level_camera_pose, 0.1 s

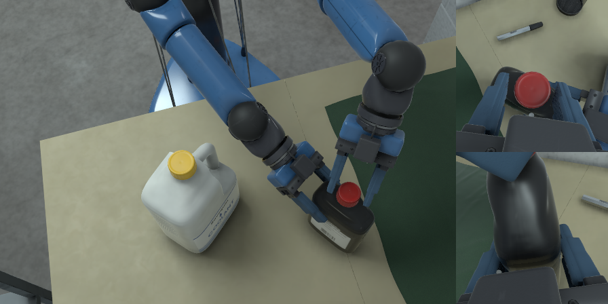R 124 889 306, 67 46 -58, -65 0 -76, 57. L 147 783 293, -26 77 -58, -91 0 41, 52. Camera 1006, -7 90 43, 100 8 0
R531722327567546442435500424057 L537696323474577442409500541052

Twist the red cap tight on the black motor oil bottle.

R531722327567547443435500424048 L537696323496577436400500506052
